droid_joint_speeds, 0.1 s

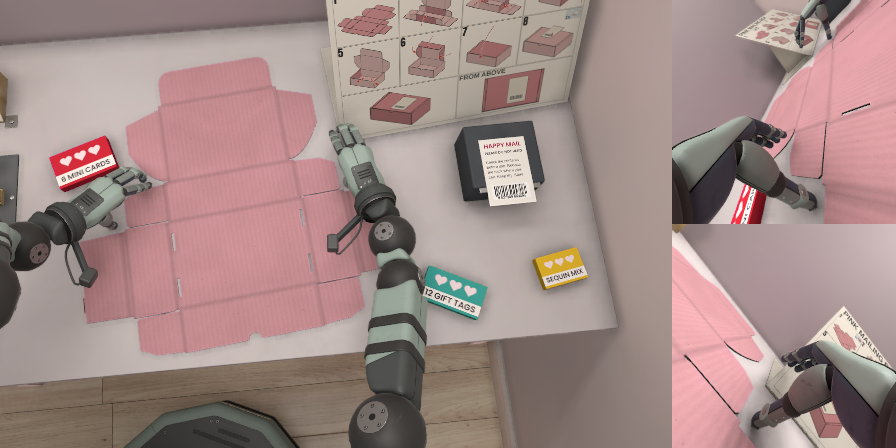R joints 80 15 52 36 -20 -12 -68, 748 -85 837, 45 35 -82, 65 51 57, 75, tips 10 -4 105, 18 82 106, 3 86 105, -11 86 102. L joints 112 -10 -35 105 -54 41 -23, 557 230 823, 26 -8 -96, -91 31 -27, 79, tips 9 7 104, 18 -82 106, 3 -86 105, -10 -86 102. Torso joints 686. Base. Camera 387 -186 1785, 25 8 -97, 32 -95 1

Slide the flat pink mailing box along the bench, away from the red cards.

[0.27, 0.43, -0.18, 0.94, -0.10, 0.42, -0.17, 0.00, 0.000, 0.000, 0.000, 0.000, 0.000, 0.000, 0.000, 0.000, 0.000, 0.000, 0.000, 0.000, 0.15, 0.03, 0.21, 0.35, 0.02, 0.12, -0.28, 0.03, 0.000, 0.000, 0.000, 0.000, 0.000, 0.000, 0.000, 0.000, 0.000, 0.000, 0.000, 0.000, -0.001, 0.000, 0.000, 0.00]
